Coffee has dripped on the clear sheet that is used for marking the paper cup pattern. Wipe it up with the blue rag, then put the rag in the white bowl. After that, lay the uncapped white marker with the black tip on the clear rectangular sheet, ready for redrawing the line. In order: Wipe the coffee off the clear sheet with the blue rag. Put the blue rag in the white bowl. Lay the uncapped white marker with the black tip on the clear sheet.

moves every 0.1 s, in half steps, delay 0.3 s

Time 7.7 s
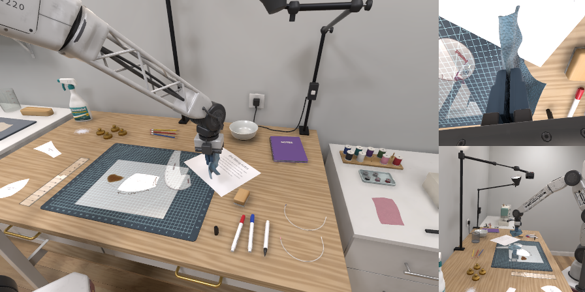C534 R479632418501600500598499480003e396487328

R387500512500502503500
R387498512
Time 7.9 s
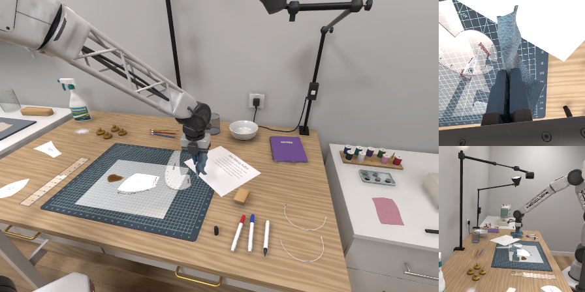C534 R467632419501600500598499480003e390485325

R389500511
R390500512500500500500
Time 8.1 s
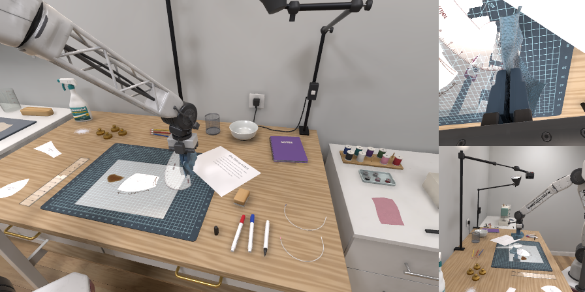C534 R456632420501600500598499480003e385483323

R389500513
R389498513
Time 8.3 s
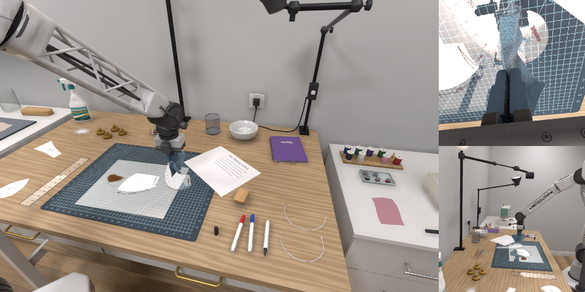C534 R444632421500600500598500479003e380482320

R389500511
R387500512
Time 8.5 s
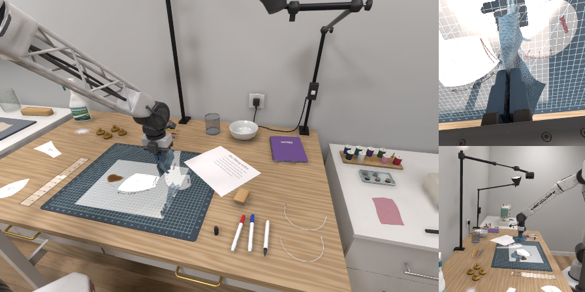C534 R432632422501600500598499479003e376482317

R389500513
R390502512e479506479
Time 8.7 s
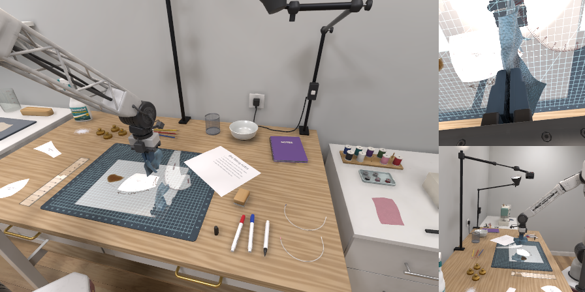C534 R420632423501600500598499479003e373481314

R393506512e481510482
R393514512e485514489
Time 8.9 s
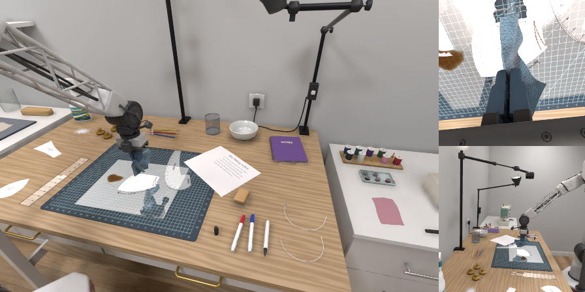C534 R408632424501600500598499479003e370481312

R393526512e488522495
R399536513e489536497
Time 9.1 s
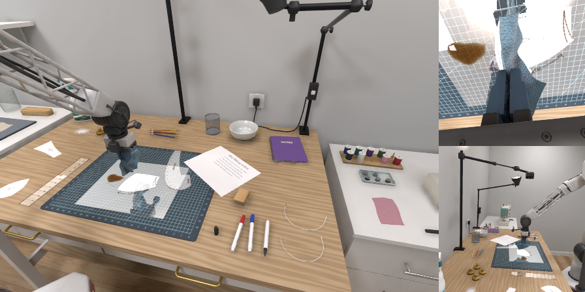C534 R397632425501600500598499479003e367481310

R410542510e490544498
R432538507e493542498
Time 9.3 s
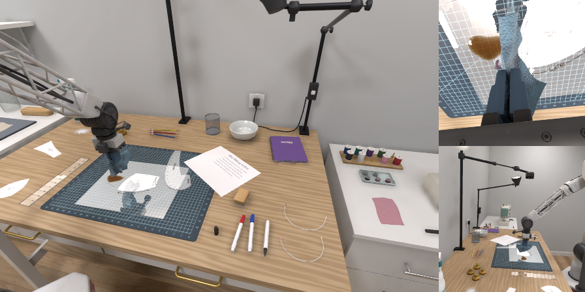C534 R386634426501600500598499479003e366482308

R454528506e496532498
R478514506
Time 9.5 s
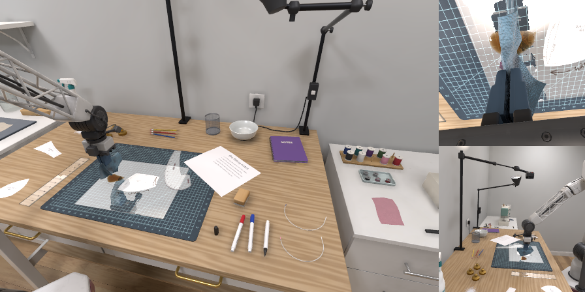C534 R375638427501600500598499479003e365486308

R494506502
hold
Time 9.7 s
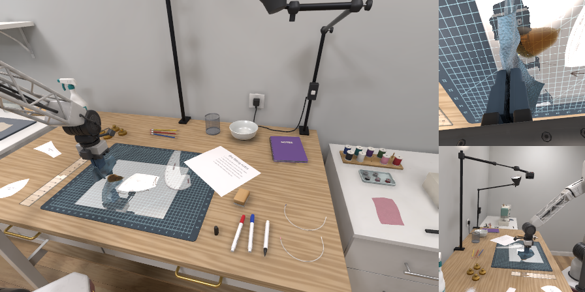C534 R369642427501600500598499479003e364490308

hold
hold
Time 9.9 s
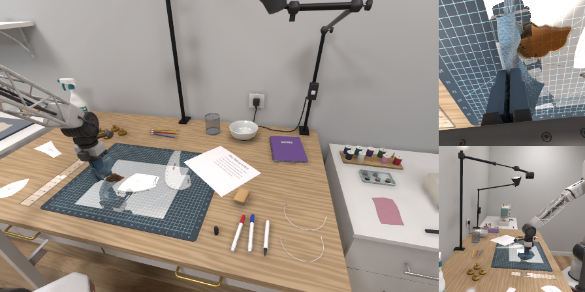C534 R367643427500600500598500479003e363492308

hold
hold
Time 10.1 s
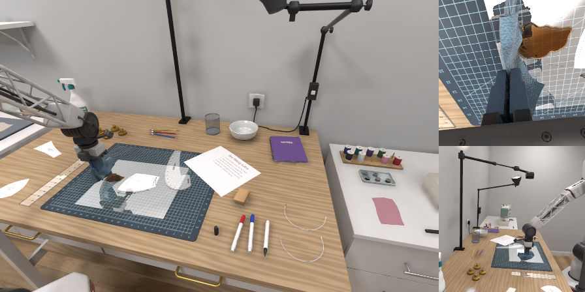C534 R367643427500600500598500480003e363492308

hold
hold
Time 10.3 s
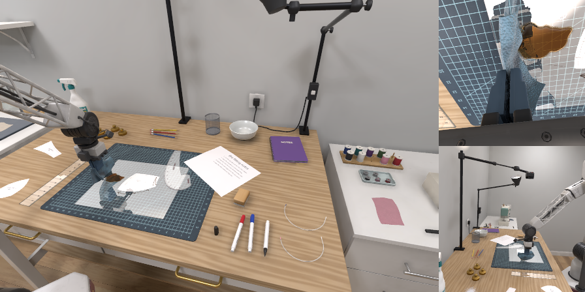C534 R367643427500600500598500480003e363492308

hold
Re500508492
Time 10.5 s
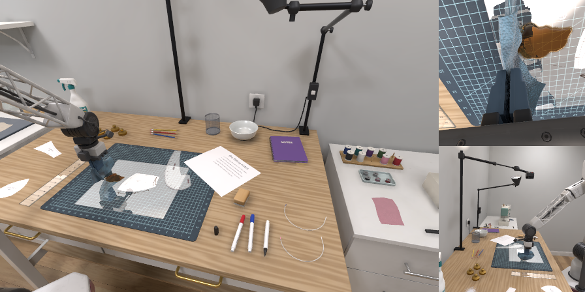C534 R367643427500600500598500480003e363492308

Re499516487
Re499518484
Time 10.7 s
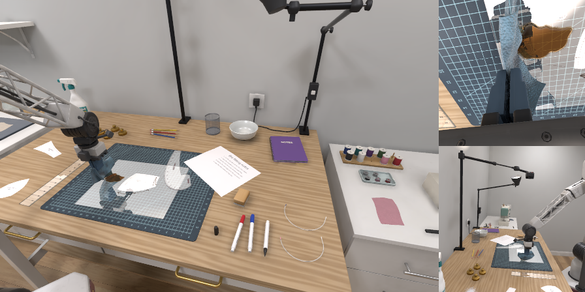C534 R367643427500600500598500480003e363492308

R500500500
Re499516484
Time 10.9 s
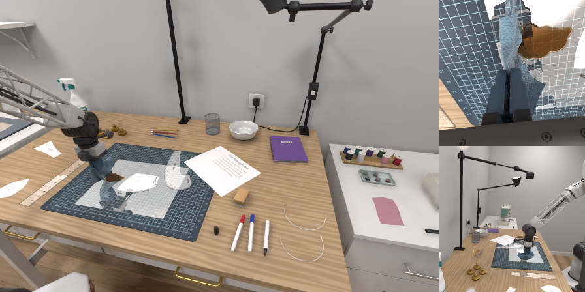C534 R367643428500600500598500479003e363493307

R500516500
R500536503
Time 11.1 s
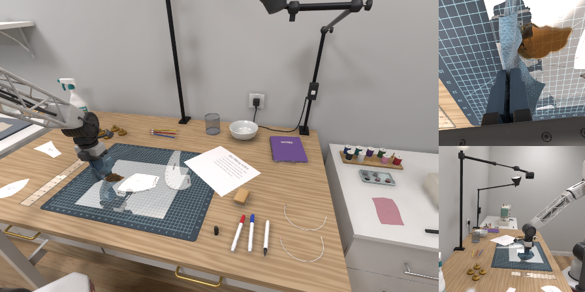C534 R367643428500600500598500479003e363495306

R500552503e501522528
R500556503e502534520
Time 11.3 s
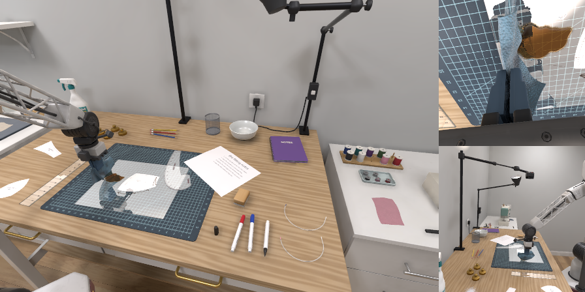C534 R367643428500600500598500479003e363496305

R506546500e502532511
R513532496
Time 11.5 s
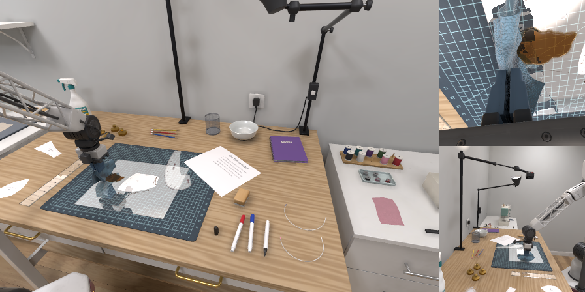C534 R367648428500600500598500479003e363498307

R520514495
R527504494
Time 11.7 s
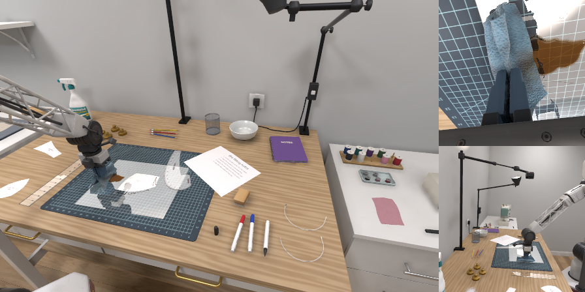C534 R367654428500600500598500480003e363501309

R532502493
R532502493
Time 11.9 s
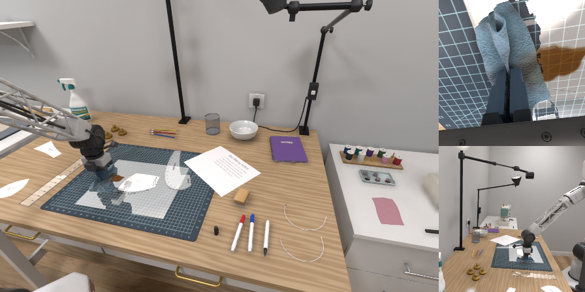C534 R369656428500600500598500479003e364503310

R532502493
R532502493
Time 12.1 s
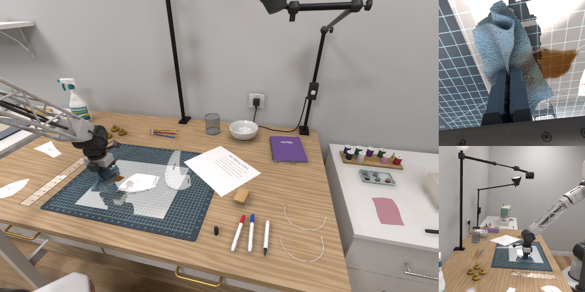C534 R372656427500600500598500480003e364503310

R533502492
R533502492
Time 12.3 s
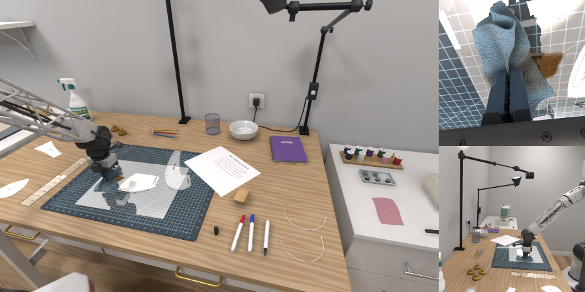C534 R375657427500600500598500480003e364503310

R530502492
R530502492
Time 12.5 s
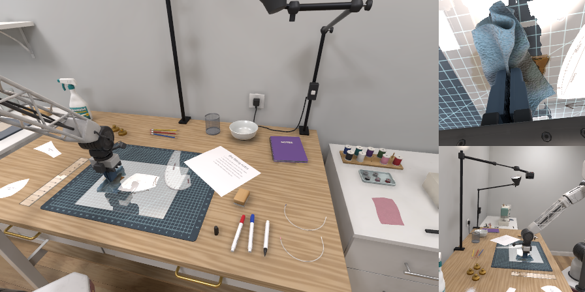C534 R378657426500600500598500480003e365503309

R532500493
R533502492
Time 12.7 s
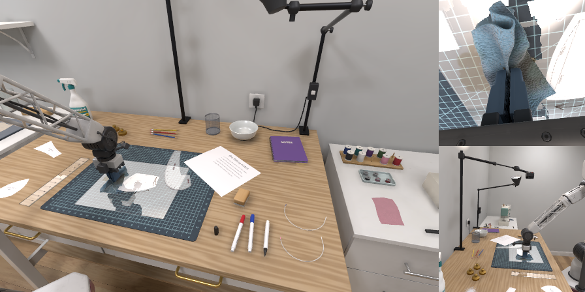C534 R382657425500600500598500479003e365503309

R533502492
R530502492
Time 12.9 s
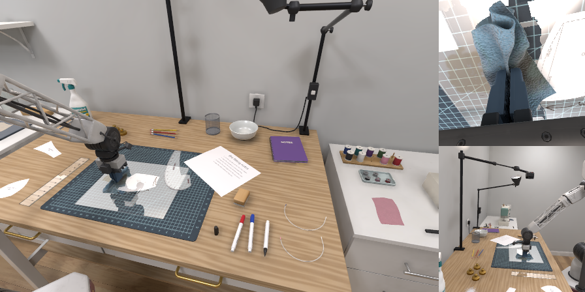C534 R385657424500600500598500479003e365503309

R528502499
R525502507
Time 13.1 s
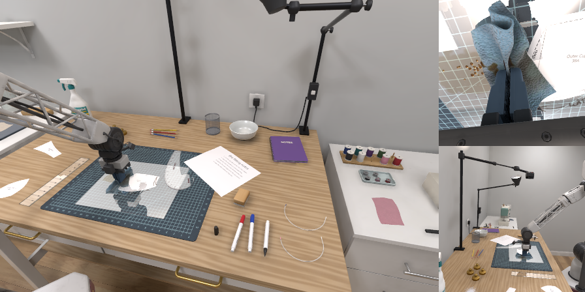C534 R388657424500600500598500479003e366503309

R509502513
R485500516
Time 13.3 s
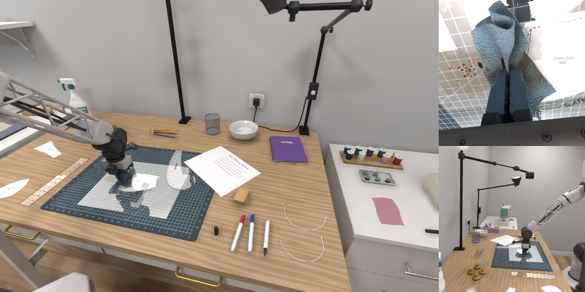C534 R392657423500600500598500480003e366503309

R468500515
R461500513
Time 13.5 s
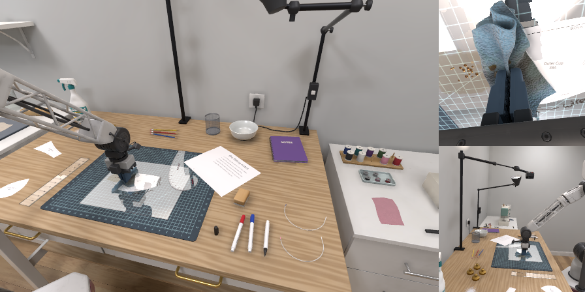C534 R394657424500600500598500479003e367503310

R460502512
R458502510
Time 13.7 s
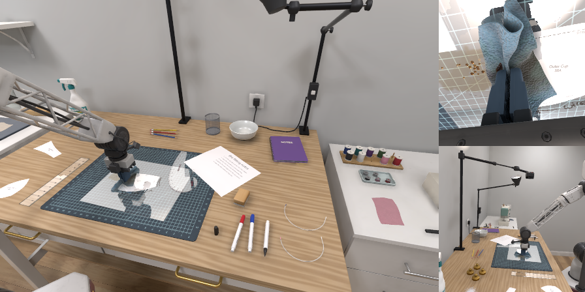C534 R392657426500600500598500479003e367503311

R457502509
R458500510
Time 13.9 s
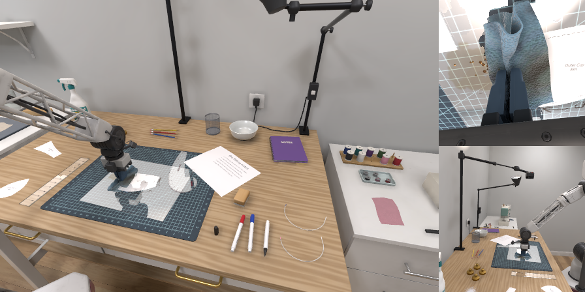C534 R387657427500600500598500479003e366503311

R458500510e494506500
R458502510
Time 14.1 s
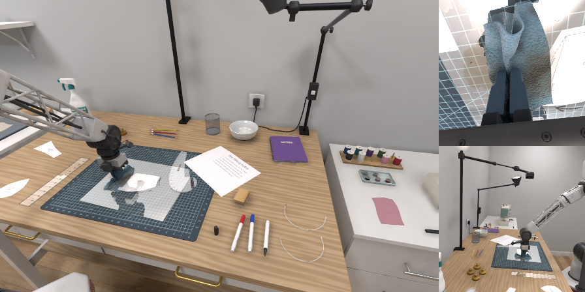C534 R383657428500600500598500479003e366503312

R458502508e495510497
R458500508e495512494
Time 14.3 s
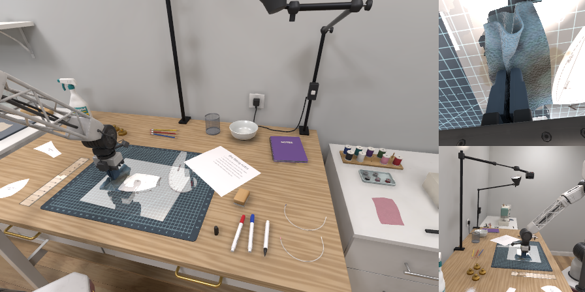C534 R379657429500600500598500479003e365503312

R467500500
R482500486
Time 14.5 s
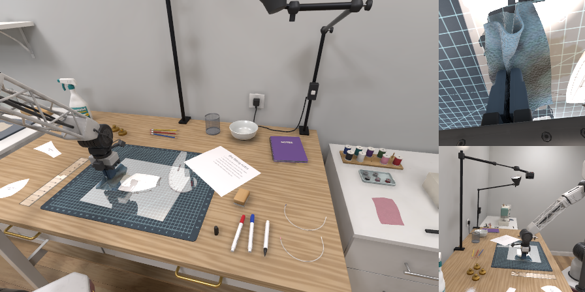C534 R374657430500600500598500479003e365504312

R508502479
R534500484
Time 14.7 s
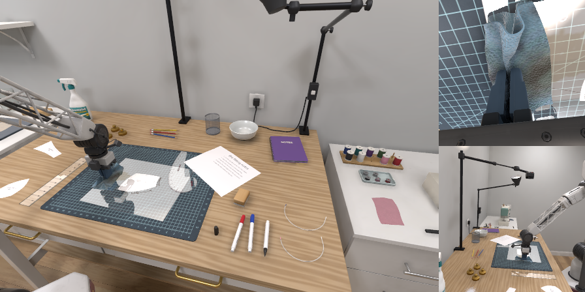C534 R370656431500600500598500479003e364505312

R547500487
R550502487
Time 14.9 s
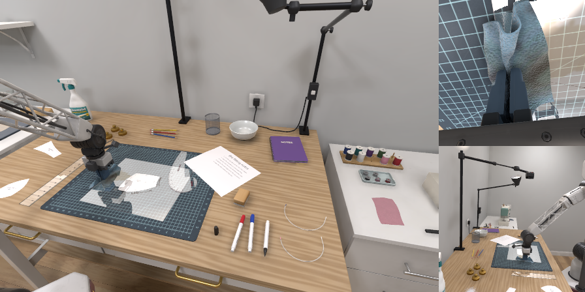C534 R369657428500600500598500480003e364505310

R550502487
R550500487
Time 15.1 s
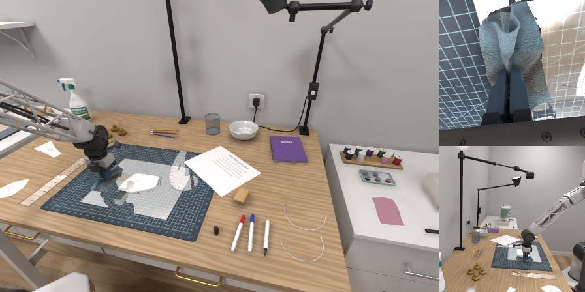C534 R373657427500600500598500480003e364505309

R552500489
R552502489
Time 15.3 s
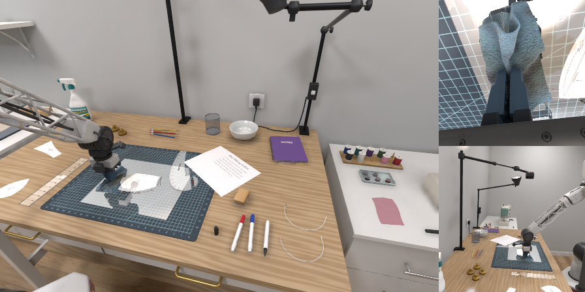C534 R378657426500600500598500480003e365505308

R548502494
R544500501
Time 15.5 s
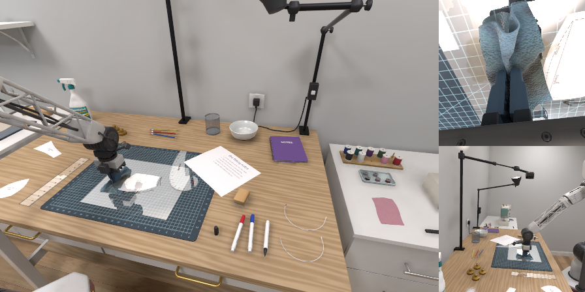C534 R384657425500600500598500480003e365505308

R522500510
R488502516
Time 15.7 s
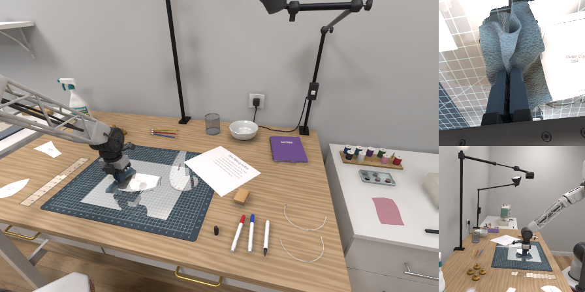C534 R389657424500600500598500479003e366504308

R462502518
R452500516
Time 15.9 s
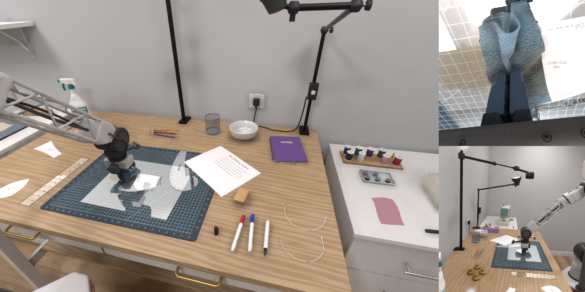C534 R393657424500600500598500479003e366504308

R450500513e493506498
R448502511
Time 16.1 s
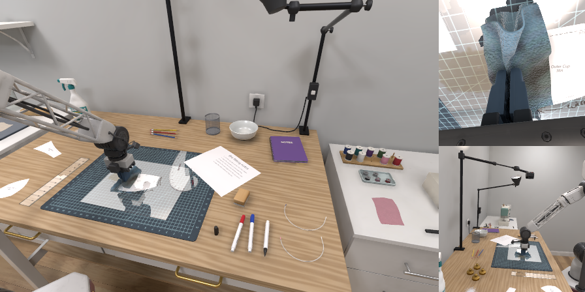C534 R391657426500600500598500479003e367505310

R448502511
R448502511
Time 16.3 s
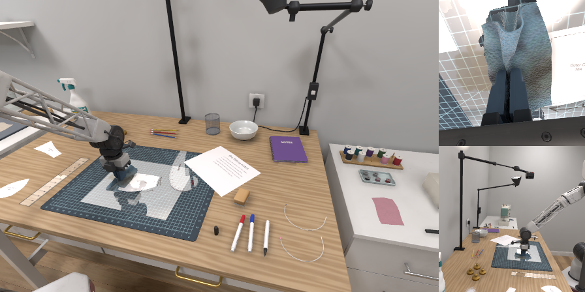C534 R386657427500600500598500479003e366504310

R450500513
R451500511
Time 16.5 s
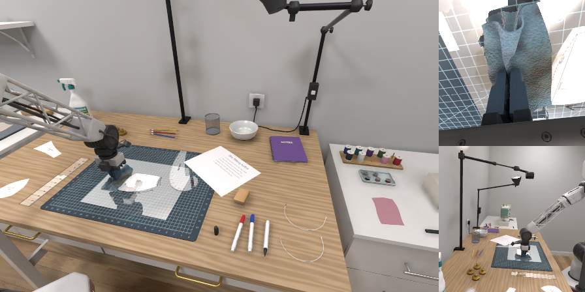C534 R380657429500600500598500480003e365505310

R457480509
R467450508
